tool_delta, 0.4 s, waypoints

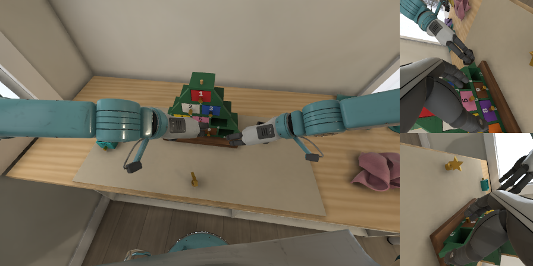R 149 433 290, -6 87 49, -99 1 -15, 76, tips 15 1 125, 21 92 126, 4 92 126. L -43 379 275, -6 86 51, -99 1 -13, 77, tips 15 -1 125, 21 -92 126, 4 -92 126. Base. Camera 1311, 0 81 59, 100 0 0

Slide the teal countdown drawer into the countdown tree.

R466388495488505478501t500500500i500500500m500500500 L500500500500500500501t500499500i500500500m500500500 B500500500
